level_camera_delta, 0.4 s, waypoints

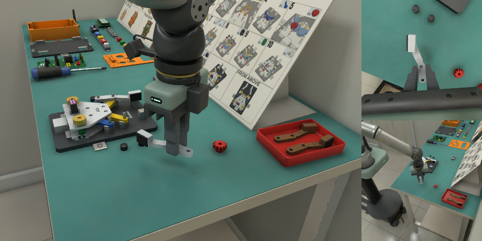R 1 305 426, 0 100 0, 52 0 85, 15. Camera 363, 1 52 85, 100 -3 0

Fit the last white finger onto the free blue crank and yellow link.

R471487548499579500485
